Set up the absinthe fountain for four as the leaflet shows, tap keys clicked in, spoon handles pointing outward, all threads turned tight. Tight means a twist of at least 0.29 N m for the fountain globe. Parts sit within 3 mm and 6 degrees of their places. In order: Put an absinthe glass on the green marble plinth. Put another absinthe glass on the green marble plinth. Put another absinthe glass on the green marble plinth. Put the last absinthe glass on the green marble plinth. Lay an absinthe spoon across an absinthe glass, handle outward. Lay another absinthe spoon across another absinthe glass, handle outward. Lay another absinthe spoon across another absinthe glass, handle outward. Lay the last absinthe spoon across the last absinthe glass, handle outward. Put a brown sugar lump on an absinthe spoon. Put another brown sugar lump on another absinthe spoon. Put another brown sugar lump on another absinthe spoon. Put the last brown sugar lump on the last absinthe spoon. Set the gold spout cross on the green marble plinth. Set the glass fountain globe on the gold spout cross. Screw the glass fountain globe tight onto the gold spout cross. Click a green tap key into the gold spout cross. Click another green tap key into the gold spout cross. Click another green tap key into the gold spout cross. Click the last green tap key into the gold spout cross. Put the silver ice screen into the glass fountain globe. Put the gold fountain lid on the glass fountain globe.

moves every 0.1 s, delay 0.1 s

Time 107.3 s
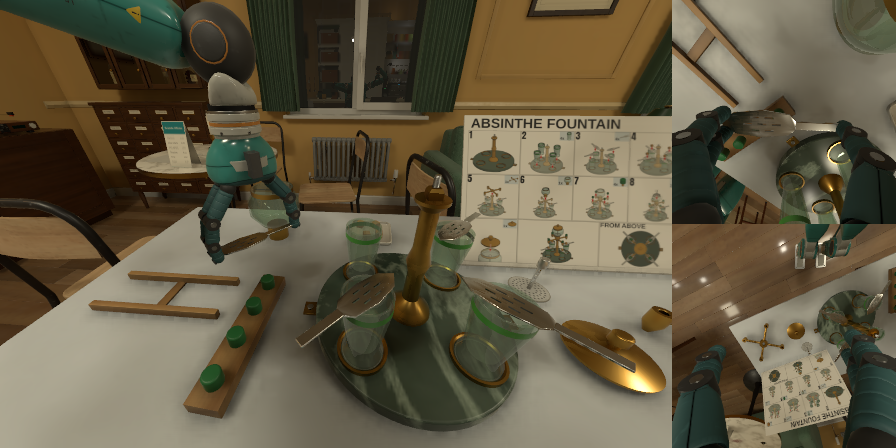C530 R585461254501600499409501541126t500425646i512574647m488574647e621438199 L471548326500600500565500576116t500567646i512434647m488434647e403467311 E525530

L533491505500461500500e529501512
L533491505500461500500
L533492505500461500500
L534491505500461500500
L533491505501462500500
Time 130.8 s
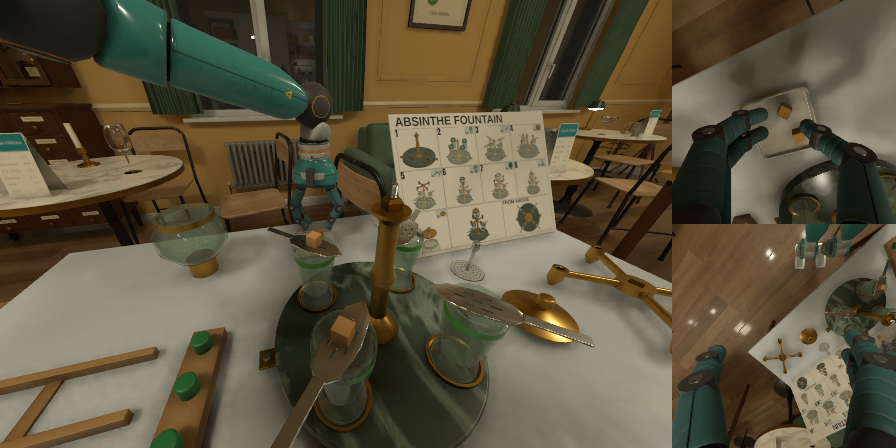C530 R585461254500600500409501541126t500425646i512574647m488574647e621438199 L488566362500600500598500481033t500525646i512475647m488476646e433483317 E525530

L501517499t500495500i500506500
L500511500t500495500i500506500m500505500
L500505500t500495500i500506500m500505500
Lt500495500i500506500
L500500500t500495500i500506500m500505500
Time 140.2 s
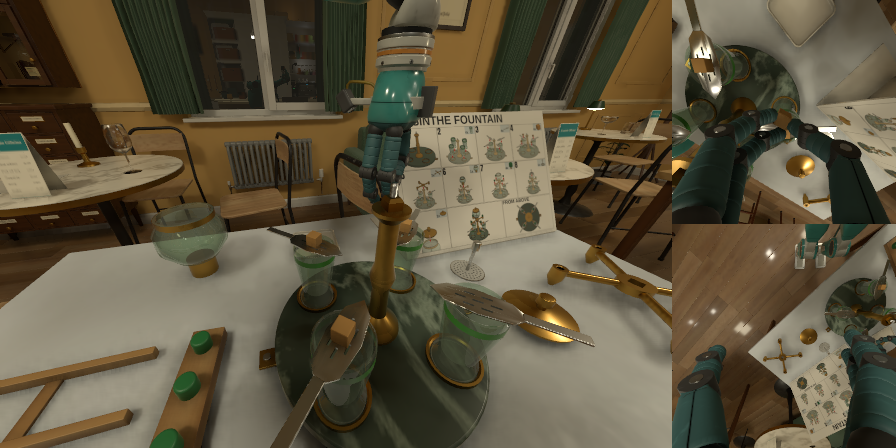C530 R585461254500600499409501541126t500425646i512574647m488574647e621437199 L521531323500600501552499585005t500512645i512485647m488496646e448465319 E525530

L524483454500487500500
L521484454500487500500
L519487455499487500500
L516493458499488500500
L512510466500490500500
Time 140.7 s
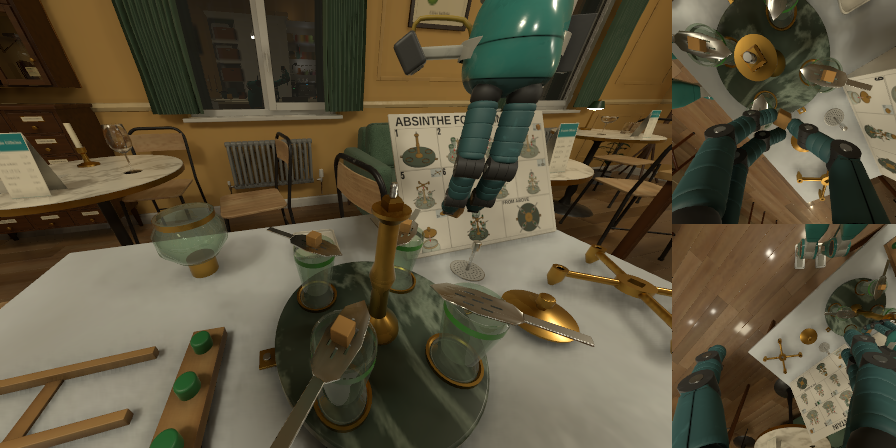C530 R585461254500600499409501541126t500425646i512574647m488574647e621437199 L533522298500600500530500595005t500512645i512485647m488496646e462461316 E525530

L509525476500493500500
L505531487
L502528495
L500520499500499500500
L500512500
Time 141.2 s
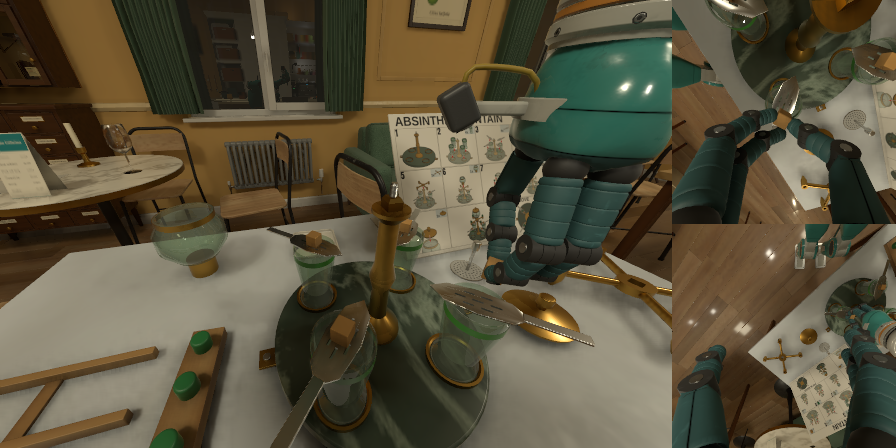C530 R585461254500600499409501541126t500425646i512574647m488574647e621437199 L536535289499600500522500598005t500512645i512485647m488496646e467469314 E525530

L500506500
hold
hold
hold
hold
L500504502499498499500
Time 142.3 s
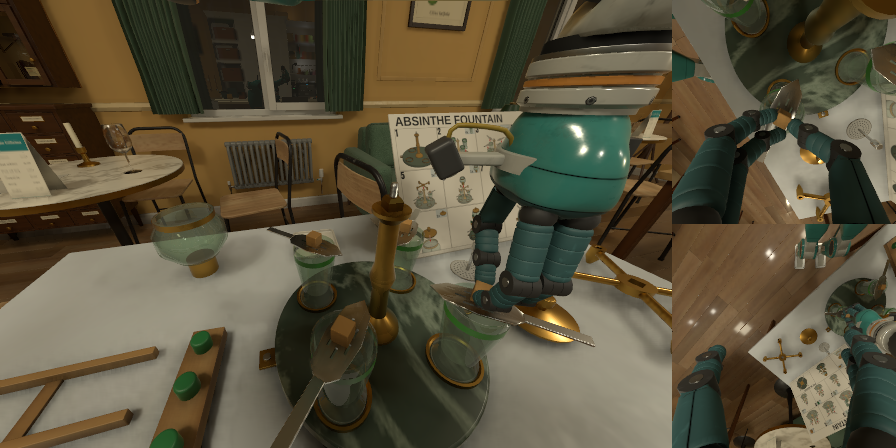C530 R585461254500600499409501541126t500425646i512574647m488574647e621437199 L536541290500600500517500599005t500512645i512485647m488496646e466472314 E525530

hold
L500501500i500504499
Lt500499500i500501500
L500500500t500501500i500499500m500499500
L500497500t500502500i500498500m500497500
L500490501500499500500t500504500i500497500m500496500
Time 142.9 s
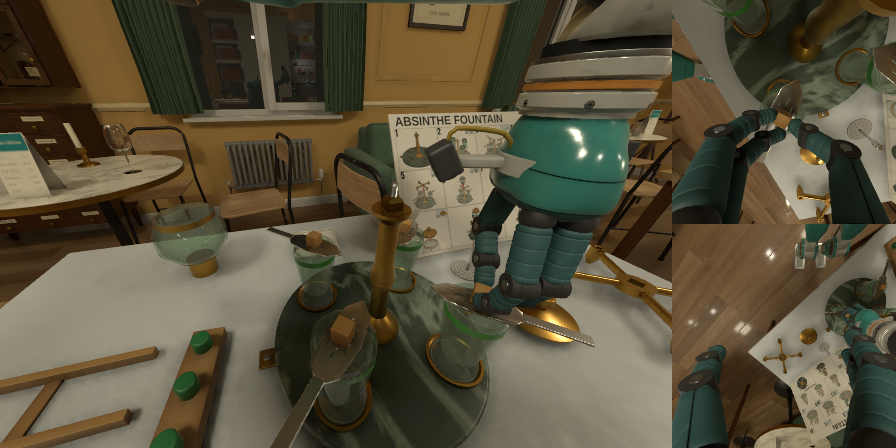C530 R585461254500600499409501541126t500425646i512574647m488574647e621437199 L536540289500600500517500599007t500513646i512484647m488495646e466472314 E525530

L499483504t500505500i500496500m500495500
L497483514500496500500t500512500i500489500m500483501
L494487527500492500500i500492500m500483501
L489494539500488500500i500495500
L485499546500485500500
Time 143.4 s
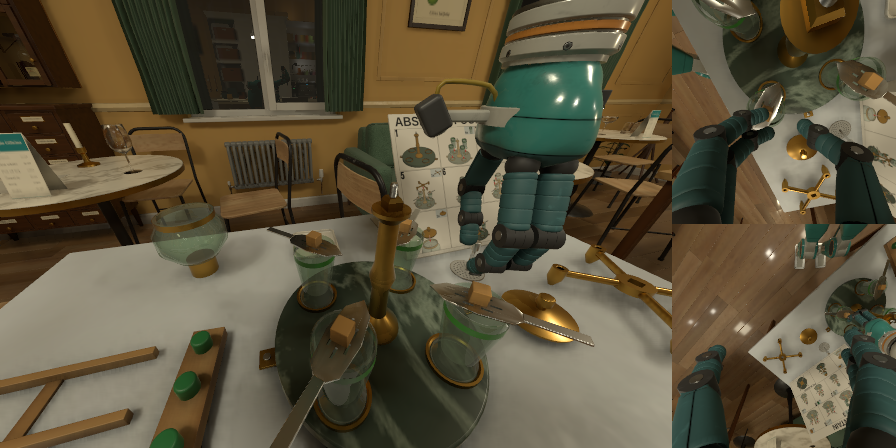C530 R585461254500600500409501541126t500425646i512574647m488574647e621437199 L533534301500600500505500600032t500525646i512475647m488478647e460468316 E525530

L479500548500483500500e474496506
L474500546500483500500e472495505
L469501543500483500500
L465502540500482500500
L461501536500482500500
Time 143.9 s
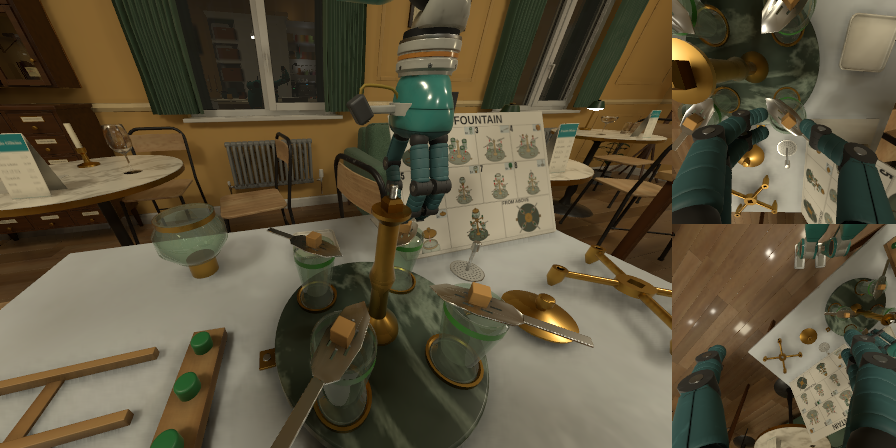C530 R585462254500600500409501541126t500425646i512574647m488574647e621438199 L518534325500600500472501596034t500526646i512475647m488475647e444467319 E525530

L458501532500483500500
L458500526501485500500
L459501521500486500500
L465500517500488501500
L472501512500491501500
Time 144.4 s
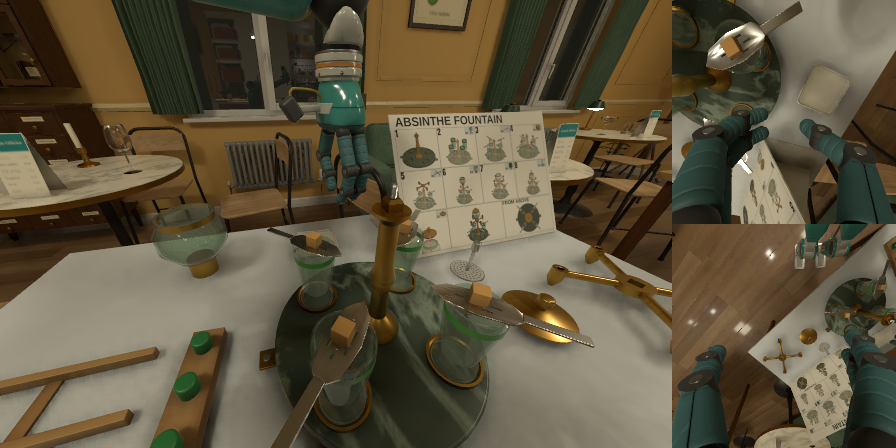C530 R585461254500600500409501541126t500425646i512574647m488574647e621438199 L496535339500600500447501585034t500526646i512475647m488475647e425466318 E525530

L482500507500494500500
L489500503500497500500
L495500501
hold
hold
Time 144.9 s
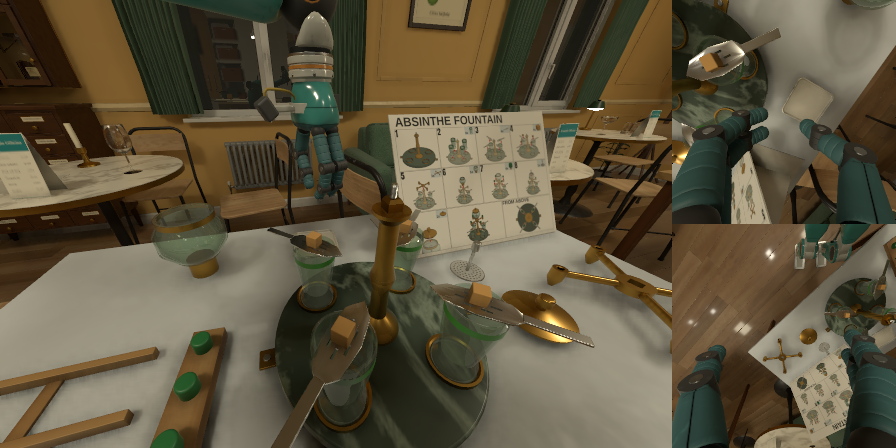C530 R585461254500600499409501541126t500425646i512574647m488574647e621438199 L490535341500600500442500581034t500526646i512475647m488475647e420465317 E525530

B500499501
B499497510
B497493525
B496489542
B495485555
L501500500 B494483563
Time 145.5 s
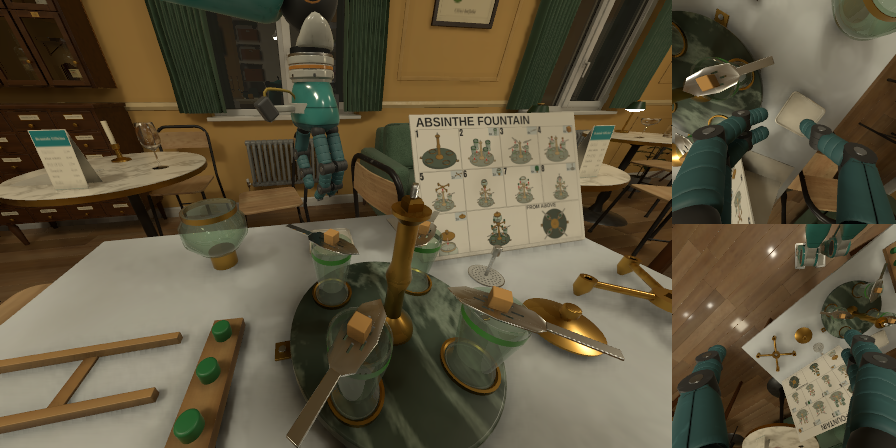C530 R585461254500600499409501541126t500425646i512574647m488574647e621438199 L491535341500600500442500581034t500526646i512475647m488475647e420465317 E525530

B494482566
B494483562
B495485554
B496489540
B497494524
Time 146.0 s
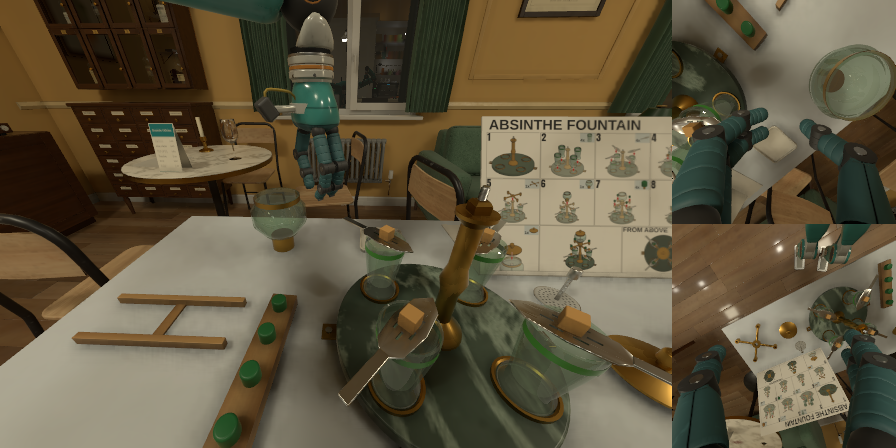C530 R585462254500600499409501541126t500425646i512574647m488574647e621438200 L491535341500600500442500581034t500526646i512475647m488475647e420465317 E525530

hold
hold
hold
hold
hold
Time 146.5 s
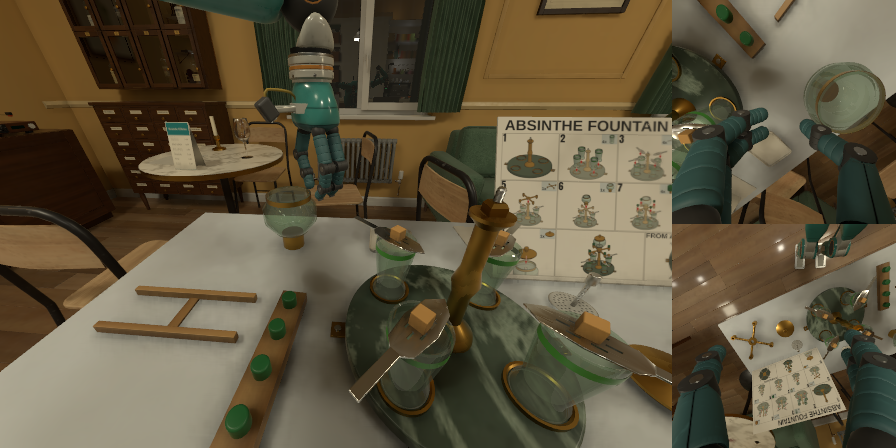C530 R585461254500600499409501541126t500425646i512574647m488574647e621438199 L491535341500600500442500581034t500526646i512475647m488475647e420465317 E525530

hold
hold
E499500
E486500
E459500
E431500
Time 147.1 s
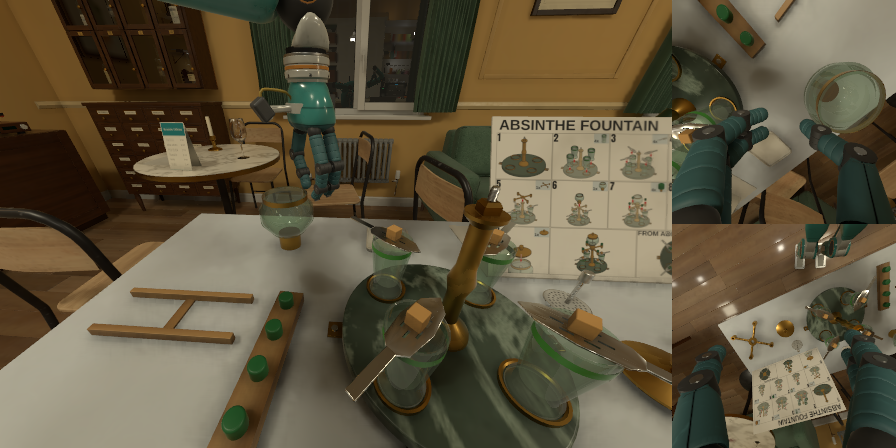C530 R583461259500600500407501536126t500425646i512574647m488574647e622438206 L484535340500600500437500578034t500526646i512475647m488475647e415465312 E522530

E415500
E422500
E448500
hold
hold
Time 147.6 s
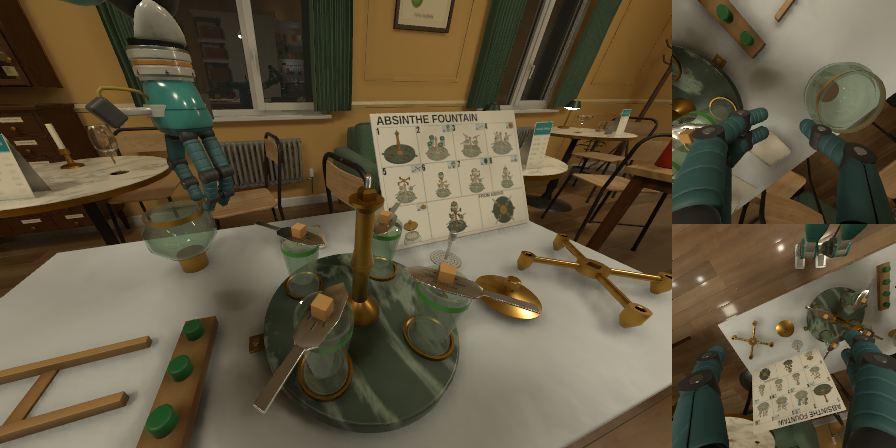C530 R567461286501600500400501502126t500425646i512574647m488574647e622438250 L446535328500600500414500552034t500526646i512475647m488475647e391465279 E502530

hold
hold
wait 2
L501491500500501500500
L504482498500503500500
L513473495500511500500
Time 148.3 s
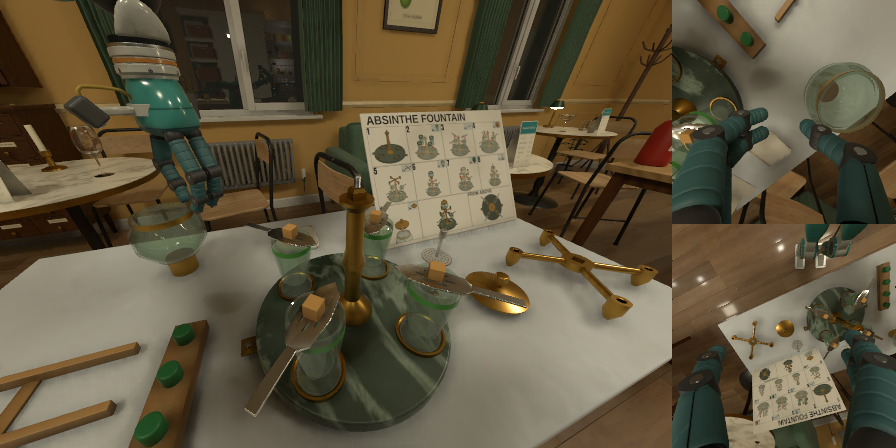C530 R566461287501600500400501501126t500425646i512574647m488574647e622437251 L446532328500600500414500552034t500526646i512475647m488475647e391464277 E501530

L522470491500521500500
L532475488500529500500
L538483486500534500500
L540489485500536500500
L540492484500537500500
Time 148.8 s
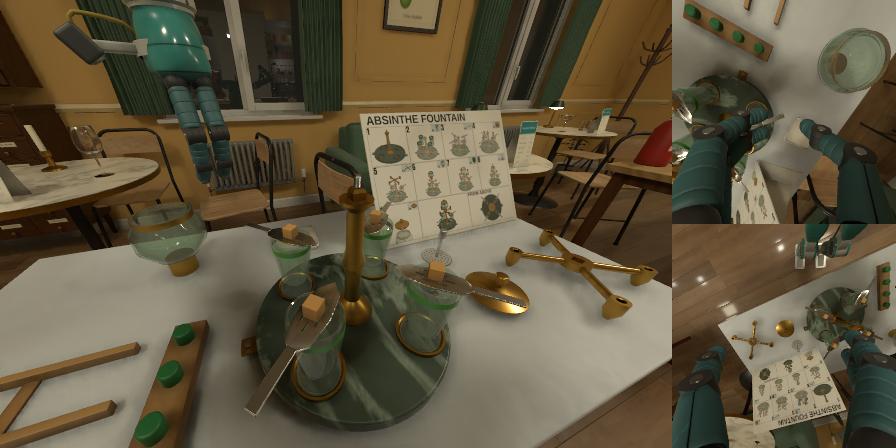C530 R566462287501600500400501501126t500425646i512574647m488574647e622438251 L461519322500600500449500586034t500526646i512475647m488475647e399460282 E501530

L540494485500537500500
L540494485500536500500
L541493485500536500500
L540493485500537500500
L540494485500537500500
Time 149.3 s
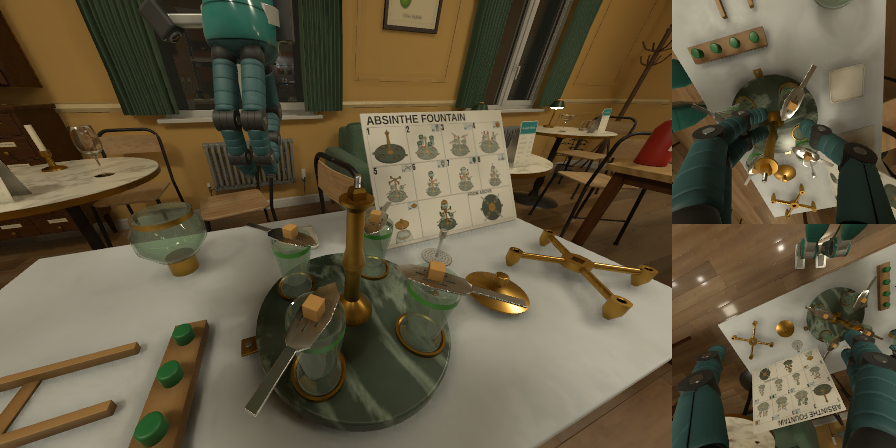C530 R566461287501600500400501501126t500425646i512574647m488574647e622438251 L483516314500600500516500599034t500526646i512475647m488475647e414459289 E501530

L540494485500536500500
L541495485500537500500e535495507
L540496485500537500500
L540500485500536500500
L540505485500536499500
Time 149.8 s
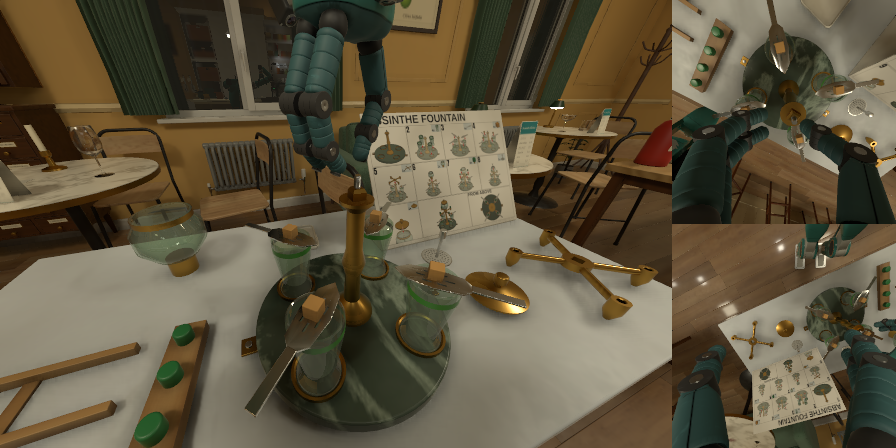C530 R566462287501600500400501501126t500425646i512574647m488574647e622438251 L505513305499600500576500565034t500526646i512475647m488475647e434458293 E501530

L540512485500537499500
L538520486500535500500
L531529488500528500500
L522535492500520499500
L512533496500511499500
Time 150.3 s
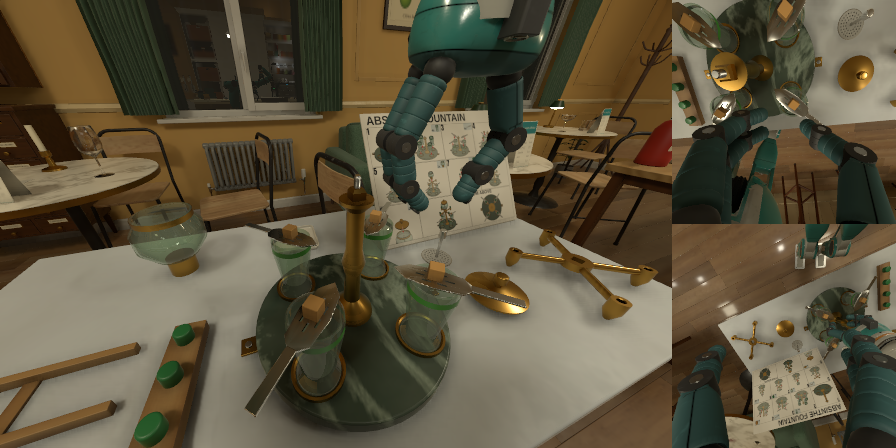C530 R566462287501600500400501501126t500425646i512574647m488574647e622438251 L525524298500600500600501510034t500526646i512475647m488475647e451466293 E501530

L504528498501505500500
L501520499
L500512500
L500505500
L500501500
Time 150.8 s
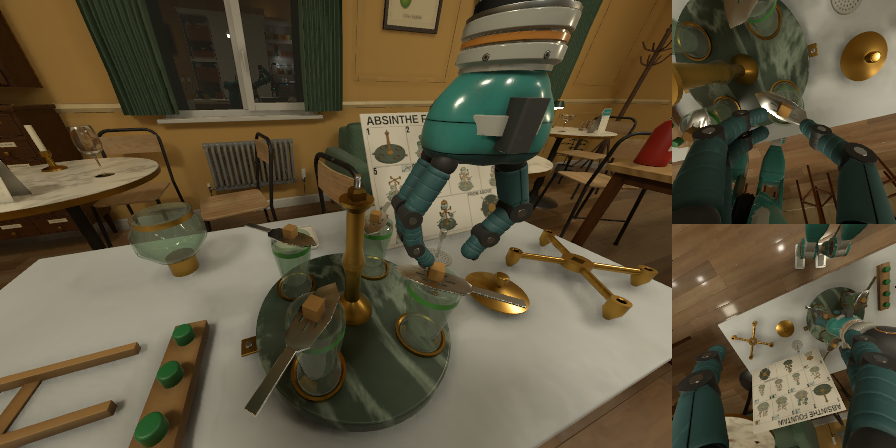C530 R566462287501600500400501501126t500425646i512574647m488574647e622438251 L527535297500600501600500502034t500526646i512475647m488475647e453471292 E501530

hold
hold
L500500500
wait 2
R504507504500499500500t500508500i500492500m500492500e503501496 L500509500499501500500t500495500i500506500m500505500
R509516509500497500500t500512500i500488500m500488500e506501491 L500517500499502500500
R514527515500495500500t500511500i500489500m500489500e508507491 L500517500500502500500t500495500i500506500m500505500
R518534519500493500500t500509499i500490499m500490499e510512491 L501510500t500495500i500506499m500505500
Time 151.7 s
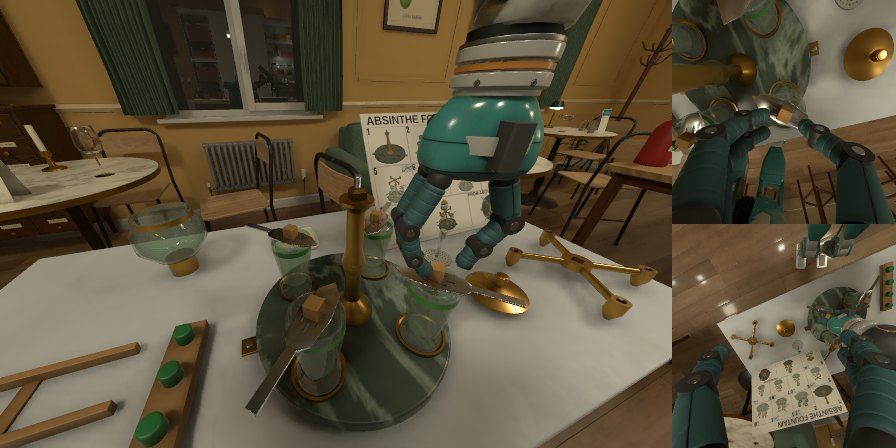C530 R569466289501600500400501498114t500434646i512564647m488564647e624439249 L527540297500600500600500501026t500522646i512479647m488479647e453474292 E501530

R522541522500493500500t500507500i500489500m500489500 L500505499t500495500i500506499m500505500
R523542523501493500500t500506500i500489500m500489500 Lt500495500i500506500m500505500
R523544524501492500500t500506500i500488500m500488500 Lt500495500i500505500m500505500
R523544524500491500500t500507500i500489500m500489500 Lt500495500i500505500m500505500
R523544524500492500500t500507500i500490500m500490500 Lt500495500i500506500m500505500
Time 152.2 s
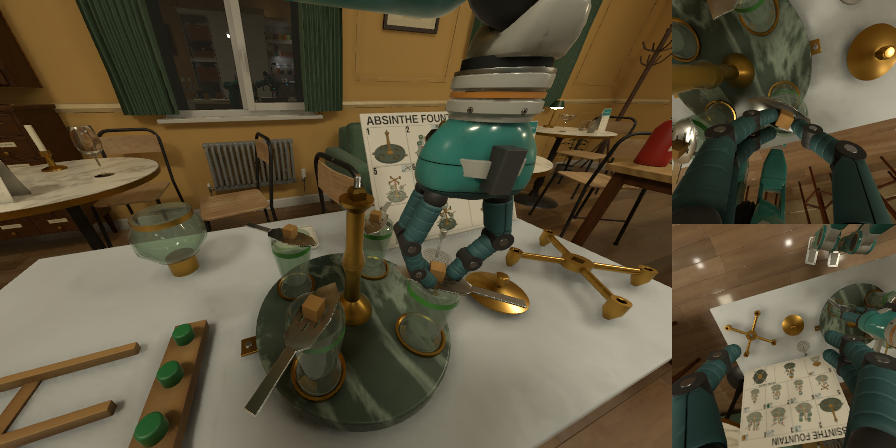C530 R581489302500600499401500483088t500444646i512549647m488549647e628448246 L527542297500600500600500500013t500516646i512486647m488486647e453474292 E501530

R523544524501492500500t500508500i500495500m500495500 Lt500501500i500501500m500506500
R523543523501492500500t500508500i500497500m500497500 Lt500501500m500506500
R523543523501492500500t500502500i500499500m500499500 L500501500m500506500
R524544524501492500500i500496500m500496500 Lt500497499i500503499m500501499
R523544524500492499500t500501500i500499500m500499500 L500500500t500493498i500506498m500502498
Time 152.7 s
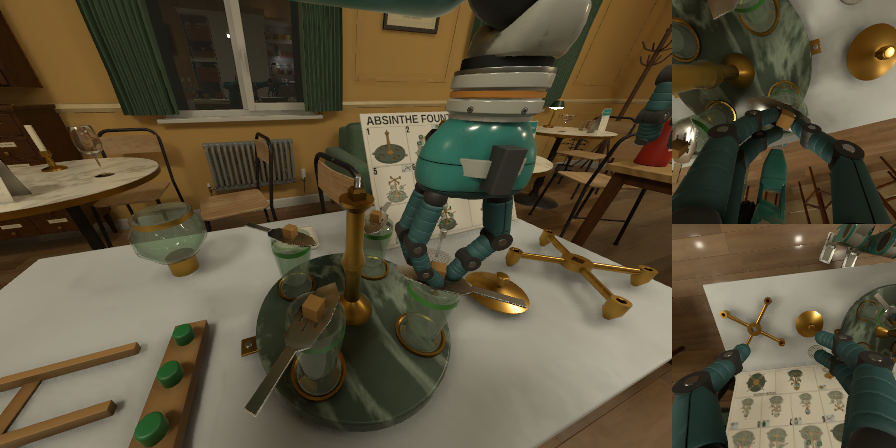C530 R593513315499600500405499468072t500453646i512542647m488542647e628458250 L527542297500600500600500500009t500516646i512487647m488493647e453474292 E501530

R522543524501492499500t500504500 L500494500500503500500
R522544523501492500500t500505500 L500488500500505500500
R522545521501493500500t500500499 L500487499500508500500t500496498i500506498
R519546520501493500500t500503500i500497500m500497500 L500491499500510500500
R515546517501494500500t500502500i500501500m500501500 L500497499500507500500
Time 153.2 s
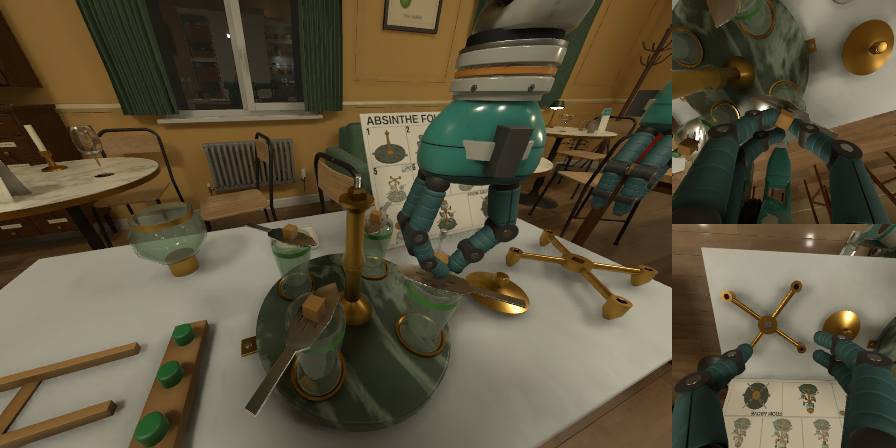C530 R606538327499600500411499455068t500456646i512540647m488540647e624470257 L527538296500600500600500490006t500514645i512487647m488495645e453472292 E501530

R512544513500496499500i500501500m500501500 L500502500
R508538508500497499500t500501500e491517509 L500503500
R503529504e494511505
R501520501
R500512500
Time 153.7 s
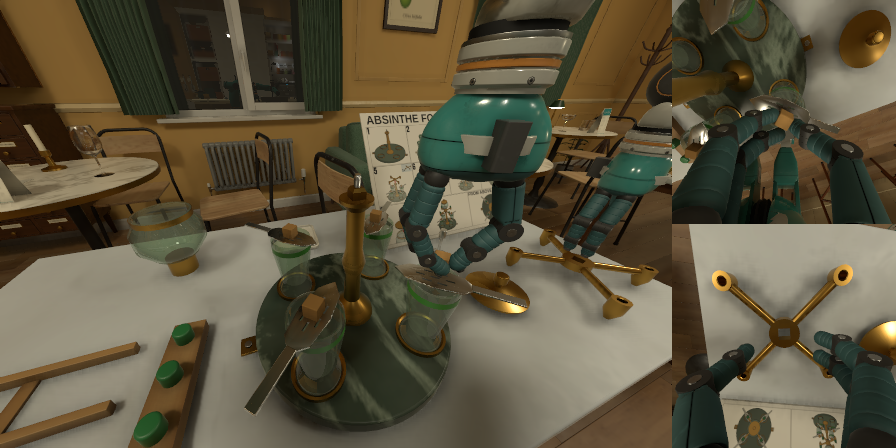C530 R610558332499600499414499449066t500458646i512541647m488541647e620479262 L527538296500600500599500486006t500514645i512487647m488495645e453472292 E501530

R500506500
hold
hold
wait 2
L500505500500498500500
L499509499500495500500
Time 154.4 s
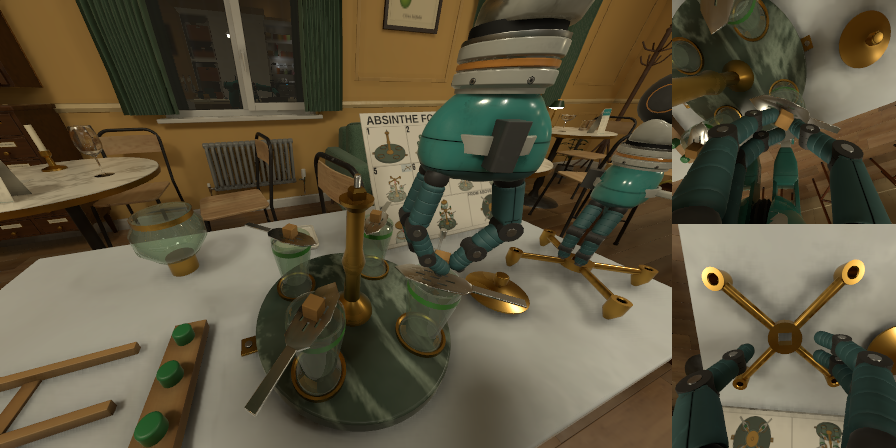C530 R610560332499600500414499450066t500458646i512541647m488541647e619480262 L527538296500600500599500487006t500514645i512487647m488495645e453472292 E501530

L499509499
L500506500
L500503500500499500500
L500501500
hold
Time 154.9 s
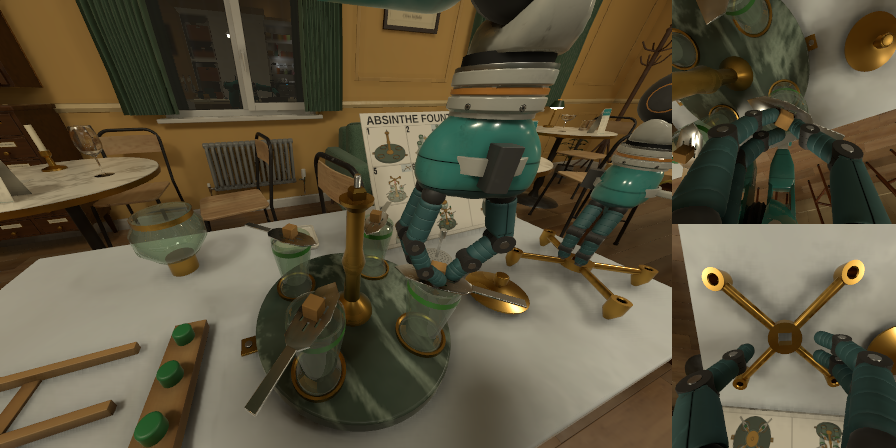C530 R610560332499600500414499450066t500458646i512541647m488541647e620480262 L527542296500600500600500492006t500514645i512487647m488495645e453474292 E501530

hold
R500506499t500505500i500495500m500495500 L500501500t500498500i500503499
R501511498500501500500 Lt500501500i500501500
R501514497t500505500i500495500m500495500 L500500500t500502500i500498500m500498500
R500513499t500505500i500495500m500495500 L500497500t500503500i500497500m500497500
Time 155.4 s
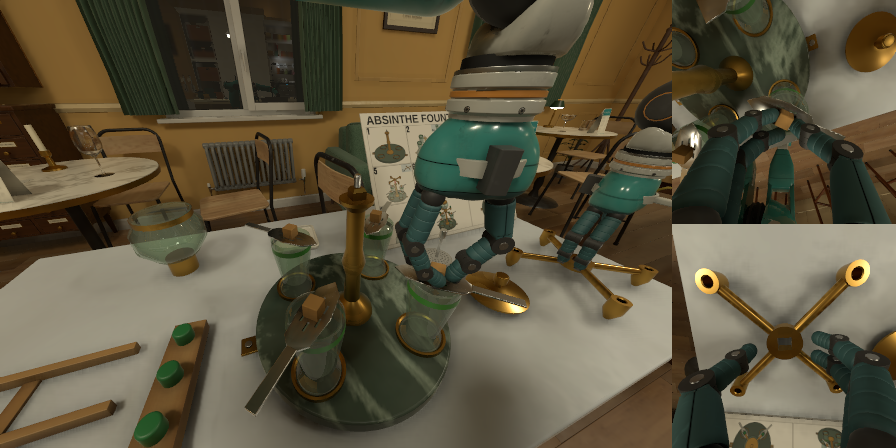C530 R610564331499600500413499450058t500462646i512537647m488537647e619482261 L527542296500600500600500492008t500515646i512486648m488494645e453474292 E501530

R500510500t500505500i500495500m500495500 L500490500t500503499i500496499m500495500
R500506500t500505500i500495500m500495500 L500481500t500507500i500493500m500488501
R500503500t500505500i500495500m500495500 L498469502500499500500t500509500i500490499m500484501
Rt500506500i500495500m500495500 L495459503500496500500m500486501
Rt500506500i500494500m500494500 L488454507500490500500
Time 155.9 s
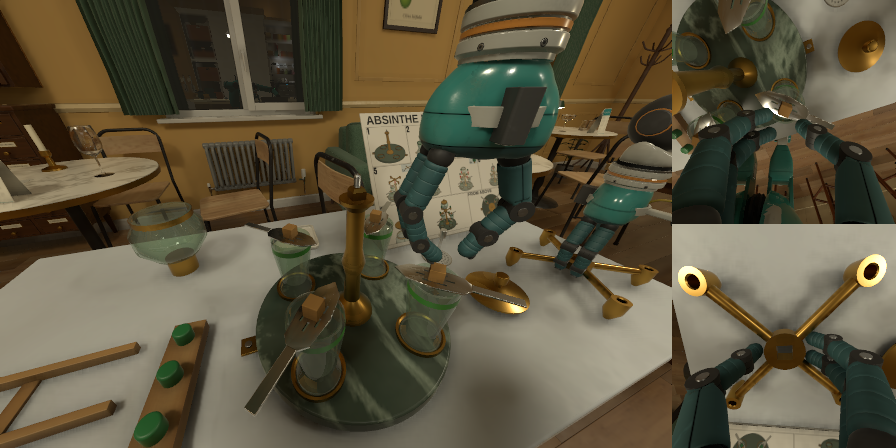C530 R610568331499600500413499450044t500469646i512531647m488531647e618484262 L526529297500600500600500494029t500524645i512477647m488480646e451467293 E501530

Rt500506500i500498500m500499500 L481456511500483500500t500502500i500498500
Rt500503499i500497499m500497499 L472466517499475500500m500498500
Rt500509497i500493498m500493498 L465477522499468500500
Rt500515495i500487497m500487497 L461491524500465500500
R500499500t500517495i500487497m500486497 L460502524500464500500
